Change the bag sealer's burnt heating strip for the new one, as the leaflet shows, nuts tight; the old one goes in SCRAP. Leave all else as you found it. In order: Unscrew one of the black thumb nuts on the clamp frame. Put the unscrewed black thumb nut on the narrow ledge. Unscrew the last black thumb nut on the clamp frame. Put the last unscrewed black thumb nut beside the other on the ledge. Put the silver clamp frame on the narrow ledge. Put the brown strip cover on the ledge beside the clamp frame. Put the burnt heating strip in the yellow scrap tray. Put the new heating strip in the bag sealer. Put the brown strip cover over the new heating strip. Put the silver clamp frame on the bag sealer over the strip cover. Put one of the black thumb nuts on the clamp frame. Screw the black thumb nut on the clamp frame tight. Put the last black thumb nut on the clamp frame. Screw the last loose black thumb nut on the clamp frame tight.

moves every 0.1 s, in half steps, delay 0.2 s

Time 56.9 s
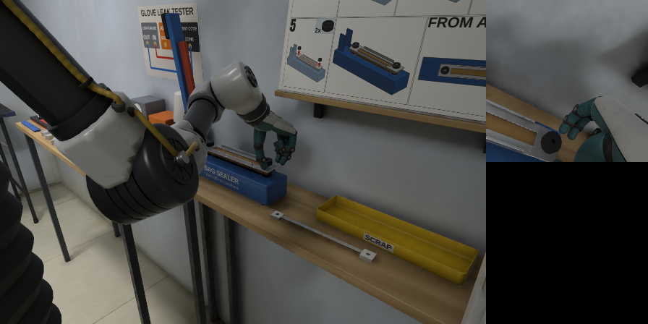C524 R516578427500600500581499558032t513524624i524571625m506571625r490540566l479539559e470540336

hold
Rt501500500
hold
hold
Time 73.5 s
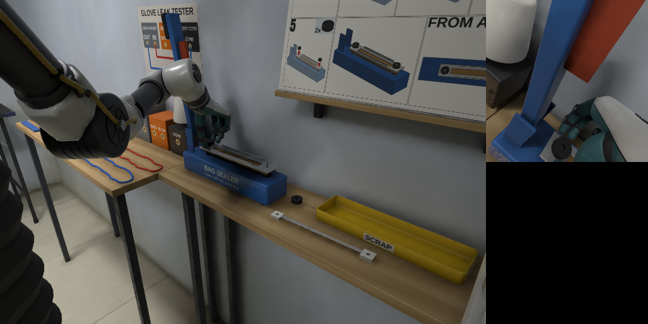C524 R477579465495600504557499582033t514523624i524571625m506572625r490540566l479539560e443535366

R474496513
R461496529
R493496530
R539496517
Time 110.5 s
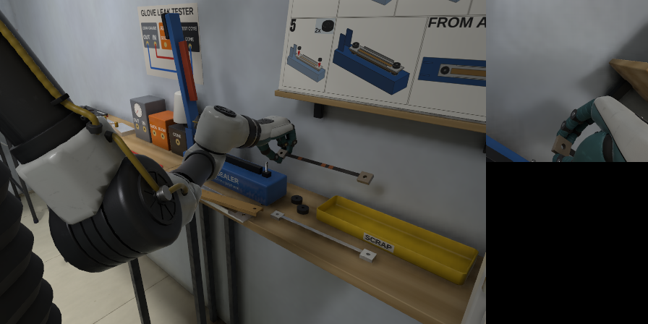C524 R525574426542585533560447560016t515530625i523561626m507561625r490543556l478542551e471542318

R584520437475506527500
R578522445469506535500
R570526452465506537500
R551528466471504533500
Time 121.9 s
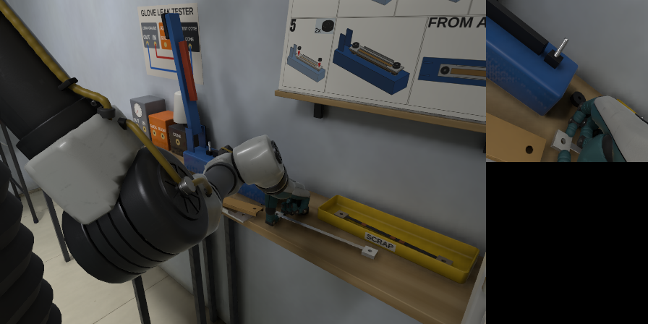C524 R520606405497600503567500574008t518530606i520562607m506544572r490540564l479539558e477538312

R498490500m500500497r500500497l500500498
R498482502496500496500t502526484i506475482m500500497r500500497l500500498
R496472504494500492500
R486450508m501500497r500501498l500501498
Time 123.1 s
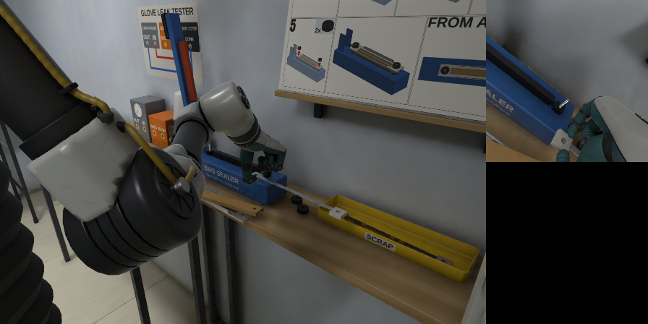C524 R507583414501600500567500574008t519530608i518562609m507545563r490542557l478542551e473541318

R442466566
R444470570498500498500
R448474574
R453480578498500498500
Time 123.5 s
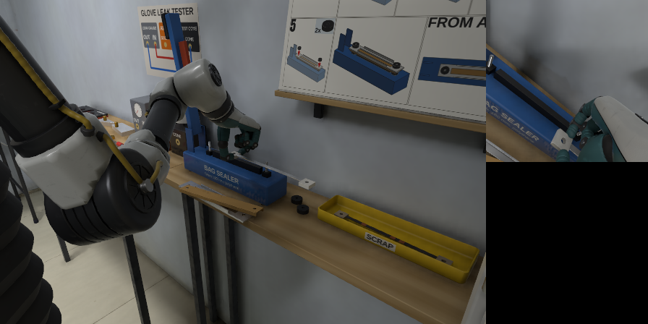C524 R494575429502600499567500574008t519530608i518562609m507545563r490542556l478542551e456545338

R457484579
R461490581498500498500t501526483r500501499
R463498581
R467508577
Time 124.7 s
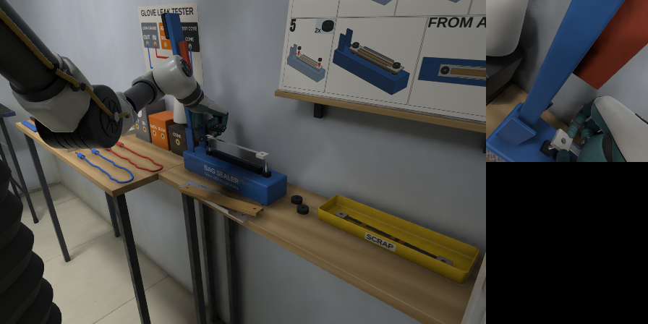C524 R477579464503600496567501574008t519530608i518562609m507545563r490543556l478542551e439532370

R500498496502498500500
R502498494504494502500
hold
R500498496502498502500
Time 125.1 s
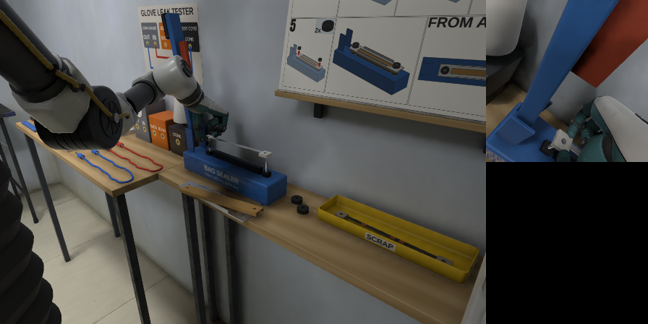C524 R478579464503600497567500574008t518530607i518562609m507545563r490543556l478542551e439533369

hold
hold
hold
hold
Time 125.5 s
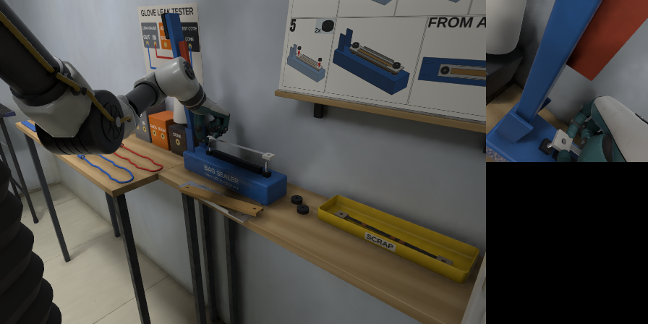C524 R478579463502600499565500576008t518530607i518562609m507545563r490543556l478542551e440534368

hold
hold
R498496496
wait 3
R496496502500506500500
R496496504500510500500
hold
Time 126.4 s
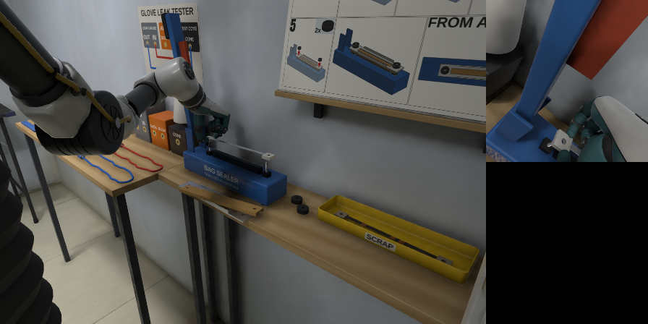C524 R478579463502600499566500575008t518530607i518562609m507545563r490543556l478542551e440534368

R496496500
hold
hold
hold
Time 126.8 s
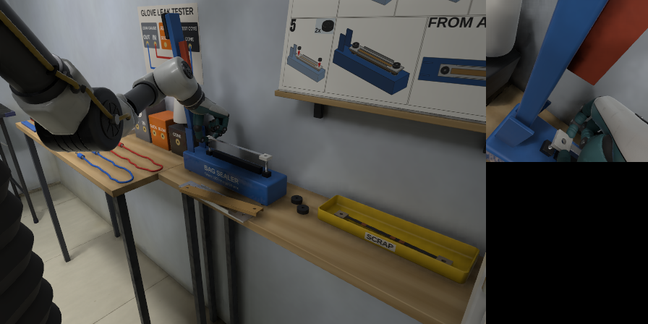C524 R478579464502600498569500573008t518530607i518562609m507545563r490543556l478542551e440533369

R498496496502502500500
R500498496
hold
Rt500525483i506474480
hold
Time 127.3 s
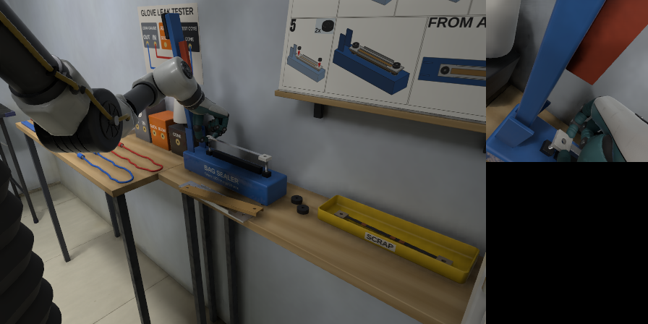C524 R478579464501600499569499572008t518530607i518562609m507545563r490543556l478542551e440533368

hold
R498496498500502502500
R498496498500504504500
R498496498502502504500
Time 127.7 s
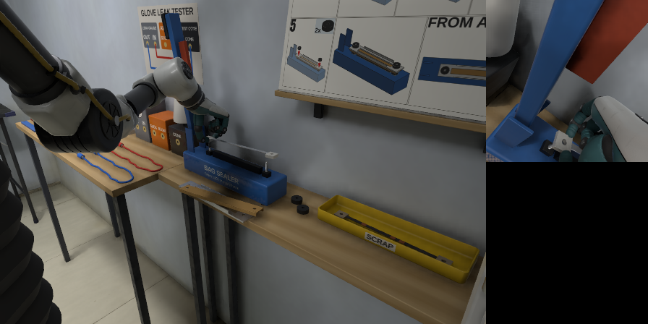C524 R478579464501600499569499572008t515531607i518563609m507545563r490543556l478542551e440533368

hold
R498496498504498502500
hold
R498496496502498502500
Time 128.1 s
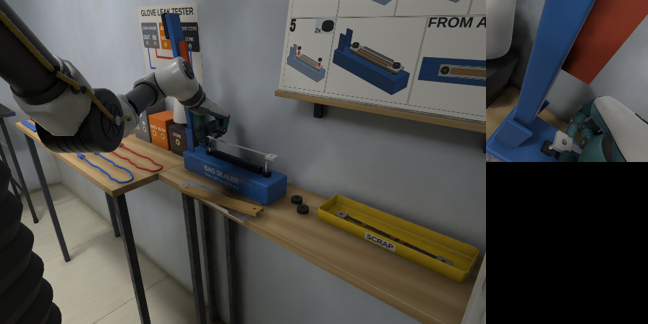C524 R478579464499600500570501571008t515531607i518563609m507545563r490543556l478542551e440533368

R498496498502498504500
R498496498504498504500
Rt503524484
R498496498502500502500
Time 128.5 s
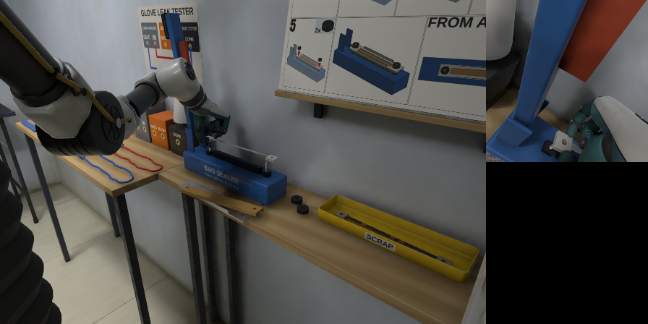C524 R478580464497600502569501572008t515531607i518563609m507545563r490543556l478542551e441534367

hold
hold
R498494498494500492500
R498492500490498486500
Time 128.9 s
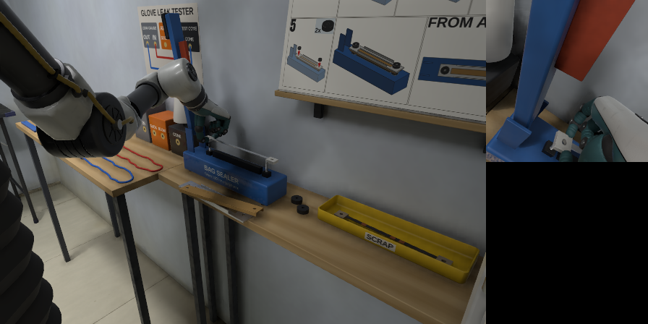C524 R478579464495600504569501572008t515531607i518563609m507545563r490543556l478542551e441535366

R496492500492498488500
hold
hold
hold
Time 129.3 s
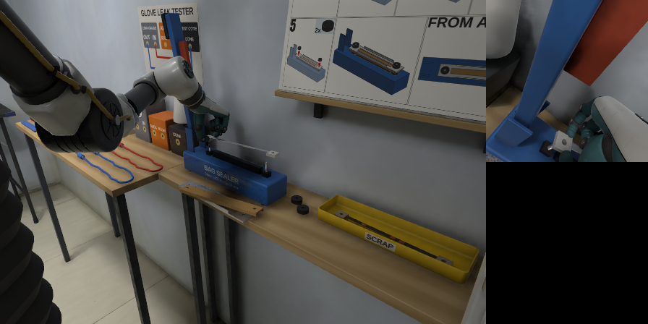C524 R478579464502600499568500573008t515531607i518563609m507545563r490543556l478542551e440533368

R498498498500516500500
R498498500500528500500t504524484
R496498502500524500500
hold
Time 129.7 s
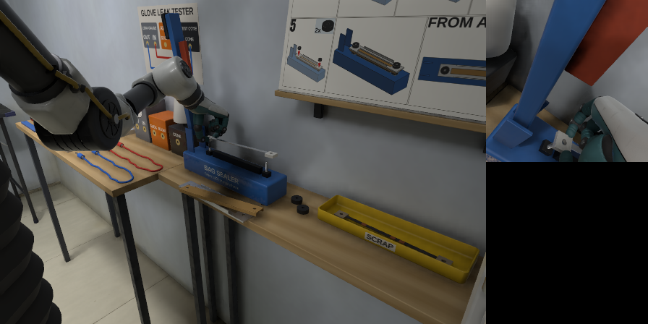C524 R478579464502600498573500568008t515531607i518563609m507545563r490543556l478542551e439533369

hold
R498494496
hold
R498496498
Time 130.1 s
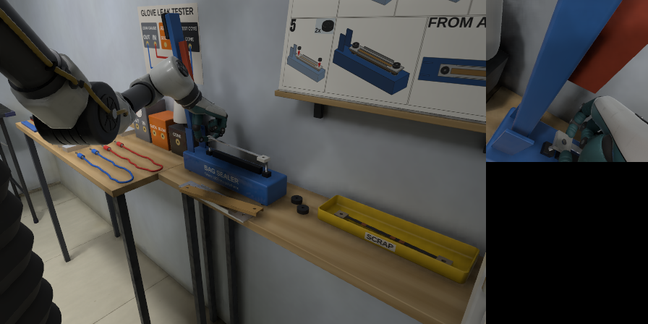C524 R478579464502600498578500562008t516531607i518563609m507545563r490543556l478542551e438531371

hold
R498496500500496498500
R498498498500494498500
R498498498
hold
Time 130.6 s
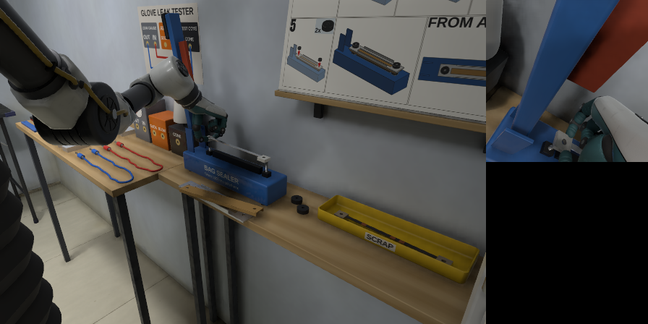C524 R478579464502600498578500563008t516531607i518563609m507545563r490543556l478542551e438531371

hold
R498496498500498502500
R498496496502498502500
R498496496502498502500
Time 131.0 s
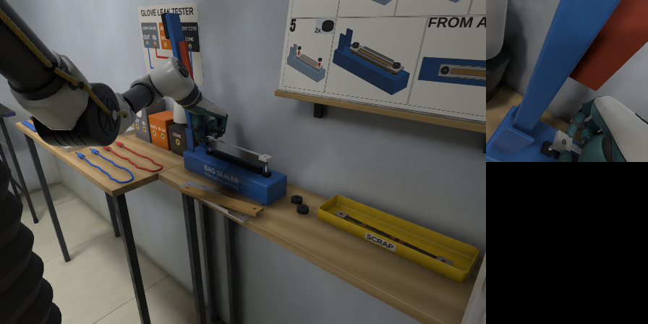C524 R478580464502600498576500564008t516531607i518563609m507545563r490543556l478542551e438532371

R498496496502498502500
R498494498504498504500
R498496498t504525485
R500496498502500502500
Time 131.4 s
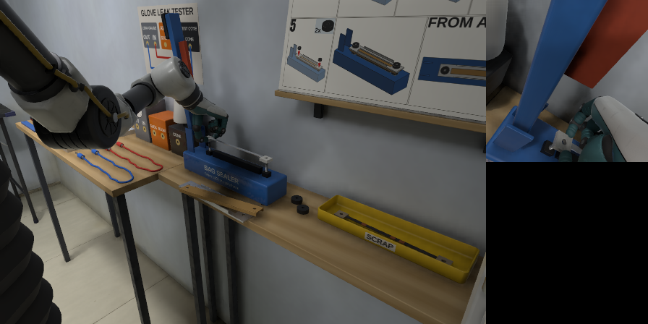C524 R477579464500600500575500566008t516531607i518563609m507545563r490543556l478542551e439532370

R500496498502498502500
R498496498504498504500
R498498498504498504500
hold
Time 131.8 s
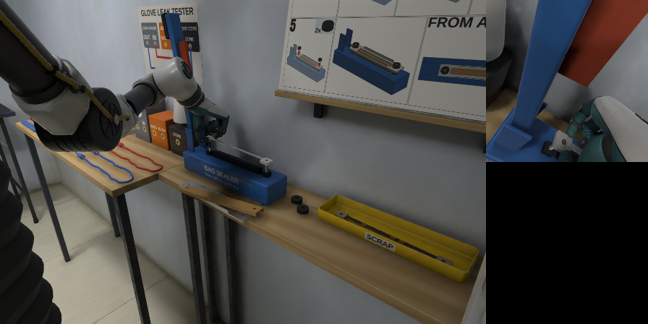C524 R478579464498600502575500567008t516531607i518563609m507545563r490543556l478542551e440533368

hold
hold
R496496500500502498500
R496498500498502496500
R498502498
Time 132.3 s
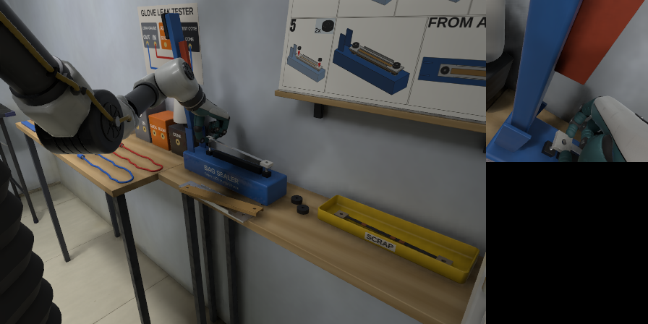C524 R478580464496600503574501567008t516531607i518562609m507545563r490543556l478542551e440534368

R498506498498500498500
R498512498
R498518498498500498500
R498520498t505525484
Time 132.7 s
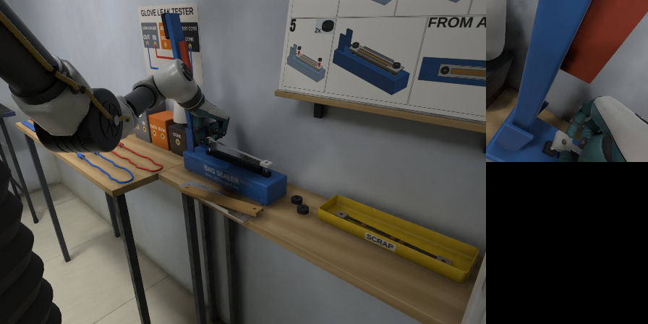C524 R478581464498600502575500566008t516531607i518562609m507545563r490543556l478542551e440533368

R498518500498500498500
R498512500498500496500
R498508498
hold
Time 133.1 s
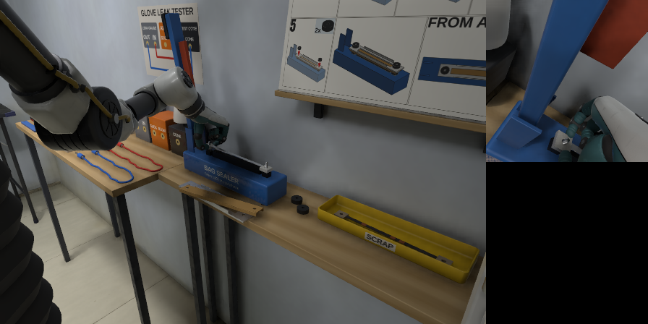C524 R478586464499600500575501566008t516531607i518563609m507545563r490543556l478542551e439532370

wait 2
R498496498t504520490i504479486
Rt501507497i501492496
Rt500499500i500501500
Rt500497500i500503500
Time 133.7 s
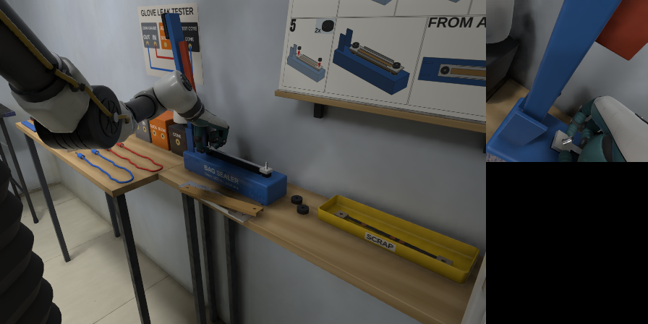C524 R478587464500600500575500567008t516531607i518562609m507545563r490543556l478542551e439532370

Rt500495501i500505500
Rt500491501i499509499m500499505r500498504l500499501
Rt501495499i499506499m500500506l501498505
Rt501499498m500500506r500498507l500499504
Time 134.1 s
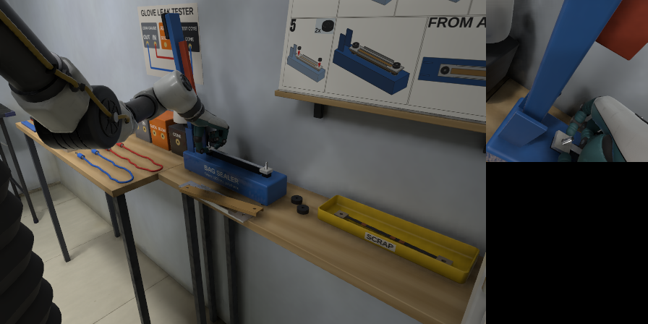C524 R478587464500600500575500566013t516527608i518566609m507545563r490543556l478542551e439532370

Ri500499499m499500506l500499503
R498494498r500500504l500500502
Rm500500503r500500502
R498492498r500500502l500500502
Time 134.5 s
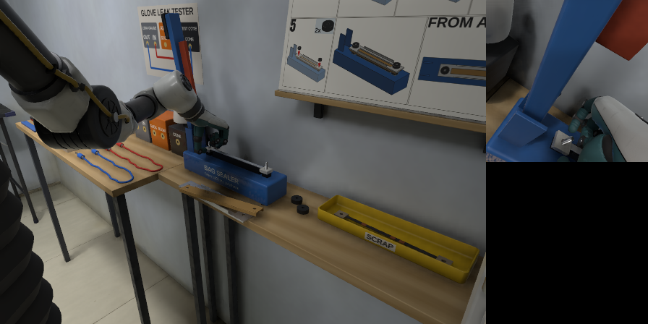C524 R478587464500600500575500566020t517523606i517571608m507544571r490540563l478540555e439532370

R498488498i499500500m500500501r500500502
R498478498l500500502
R498468498l501500501
R498456498l501500501
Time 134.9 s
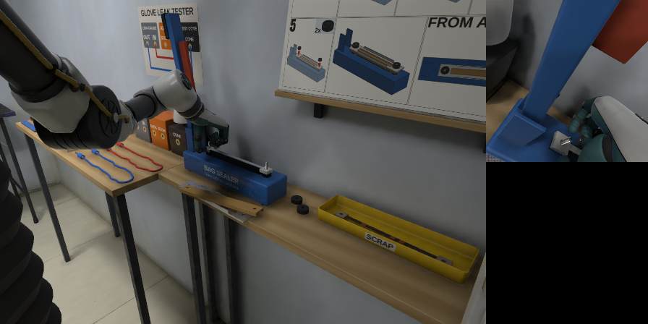C524 R478586464500600500575500566019t517523606i517570607m506544574r490540565l478540558e439532369

R498452498
R498466498
R498484498
hold
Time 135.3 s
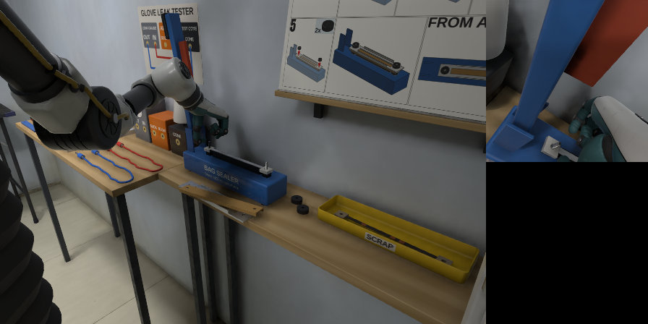C524 R478579464500600500575500566019t517523606i517570607m506544574r490540566l479539559e439533369

R498496500
hold
hold
Rt501498504i500504506m500500504
Rt501489513i501515515m499505522
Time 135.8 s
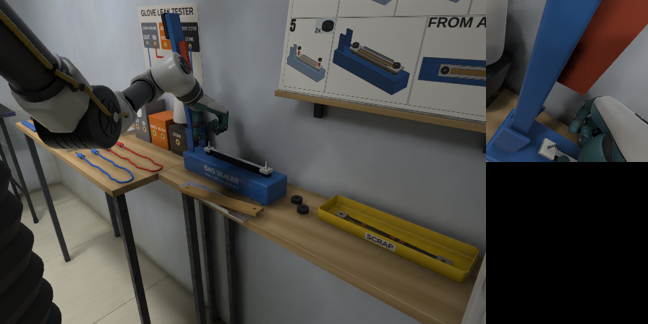C524 R478577464500600500575500566019t517523606i517570607m506544574r490540566l479539559e439532370

Rt502476517i503526516m499523542
Rt498469511i506525509m500554543
Ri506517502m501555526
Ri504508499m501535506
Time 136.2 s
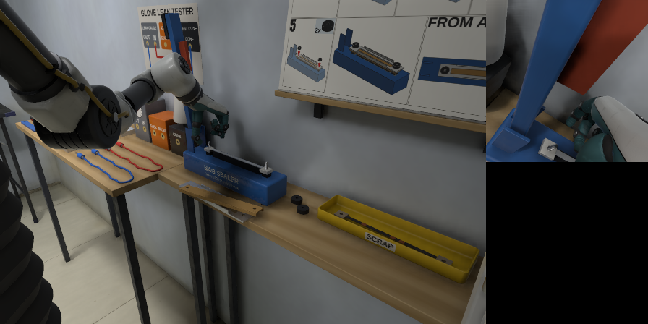C524 R478577464500600500575500566055t518505623i518594625m505557610r490540566l479539559e439532370

Rt499496499m501515499
hold
Rm500503500
hold
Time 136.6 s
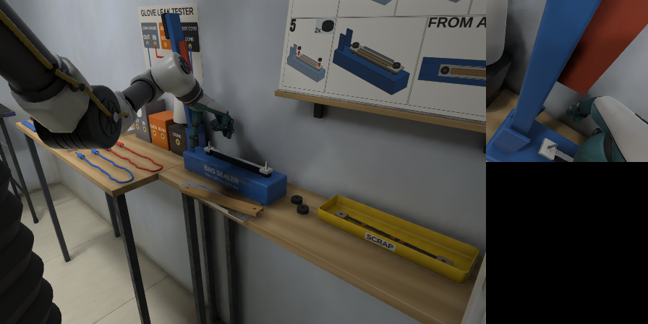C524 R478577464500600500575500566096t515489623i524605624m506605625r490540566l479539559e439532370

R496494490504500494500t500518501i500484501m500487500
R491490476515498481500m500487500
R487494460523494475500t500515501i500487500m500488500
R484500448525490473500t500514500i500489500m500488500
R484508438521486477500t500513500i500487500m500488500
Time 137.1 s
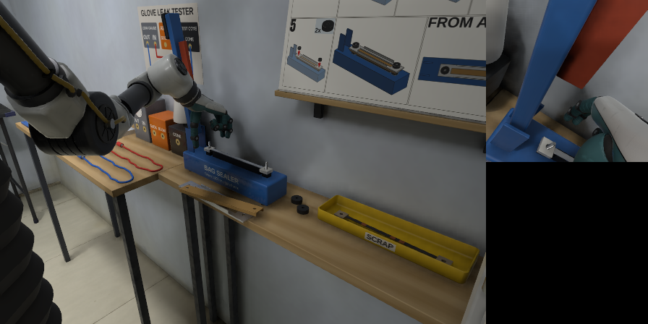C524 R477576462506600504574493567077t515502624i524592625m506596625r490540566l479539559e437536366

R484516434514482488500t500507500i500488500m500488500
R486522432508482494500t500503500i500495500m500490500
R486524434504482498500t500502500i500497500m500495500
R486528436498482502500t500499500i500499500m501500500
